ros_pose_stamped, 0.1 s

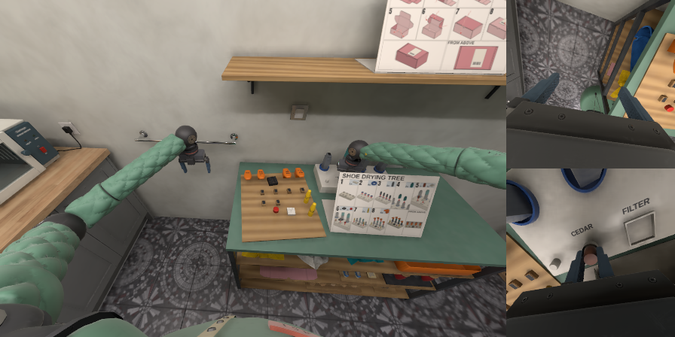R 836 -454 911, 0 0 -100, -17 -99 0, 23. L 759 329 1006, 0 0 -100, 6 -100 0, 110. Base. Camera 146 5 1637, 71 5 -70, 6 -100 0
right_pose: {position: {x: 0.8361, y: -0.4544, z: 0.9112}, orientation: {x: 0.996, y: -0.084, z: 0.001, w: 0.001}}
right_gripper: {position: 0.0227}
left_pose: {position: {x: 0.7594, y: 0.3290, z: 1.0058}, orientation: {x: 1.000, y: 0.030, z: -0.001, w: 0.000}}
left_gripper: {position: 0.1100}
base: {forward: 0.0000, left: 0.0000, turn_left: 0.000}

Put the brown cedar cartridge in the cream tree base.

right_pose: {position: {x: 0.8355, y: -0.4539, z: 0.9110}, orientation: {x: 0.996, y: -0.084, z: 0.001, w: 0.001}}
right_gripper: {position: 0.0397}
left_pose: {position: {x: 0.7599, y: 0.3288, z: 1.0057}, orientation: {x: 1.000, y: 0.030, z: -0.002, w: 0.001}}
